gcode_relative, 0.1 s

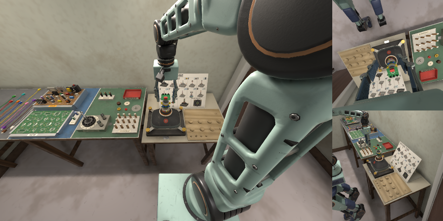R 418 136 371, 1 0 -100, -1 100 0, 67. Base. Camera -2 135 752, 66 0 -75, 0 -100 0

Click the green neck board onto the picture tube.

G91 G1 X-8.5 Y0.2 Z1.1
